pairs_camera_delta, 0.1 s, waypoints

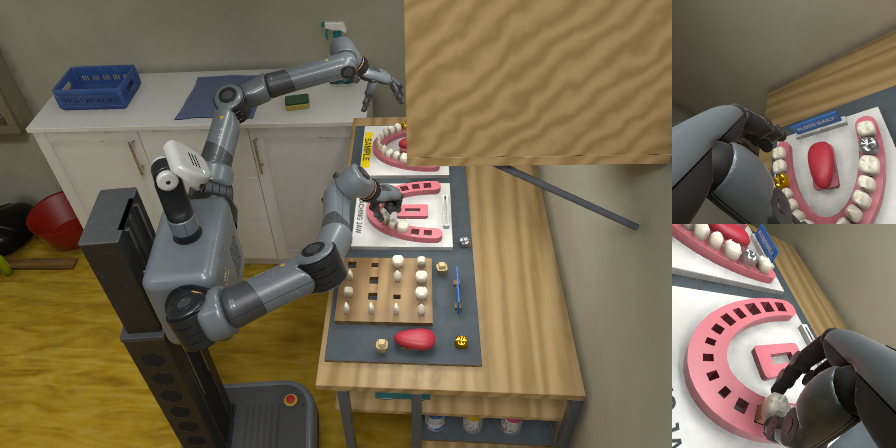R 145 -28 1741, 12 72 68, 82 -46 35, 10, tips 17 27 124, 25 63 125, 6 45 63, -14 43 56. L 144 -377 1896, 11 72 69, -95 28 -15, 96, tips 17 13 122, 29 -106 123, 6 -107 125, -18 -107 121. Camera 1270, -9 -72 -69

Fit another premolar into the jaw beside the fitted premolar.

R: position x=+1 y=+3 z=+2 rotation rx=-0.1 ry=-0.1 rz=+0.1 grip=-10 thumb thumb_x=+2 thumb_y=+12 thumb_z=-3 index index_x=-1 index_y=-10 index_z=-3 middle middle_x=+0 middle_y=+0 middle_z=+0 ring ring_x=+0 ring_y=+0 ring_z=+0 | L: position x=+1 y=+0 z=-1
